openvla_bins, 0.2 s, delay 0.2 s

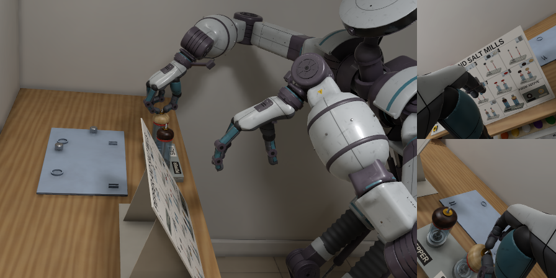R -155 -85 1706, -14 90 42, -86 10 -50, 4, tips 24 40 133, 27 73 135, 9 55 81. L 89 49 1262, -13 90 42, 94 -2 33, 119, tips 22 14 152, 30 -130 154, 6 -130 154. Base. Camera 809, 13 -90 -42

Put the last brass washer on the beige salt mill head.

128 128 128 128 128 128 0 128 128 128 128 128 128 128 128 128 128 128 128 128 128 128 255 128 128 128 128 128 128 128 128 128 128 128 128
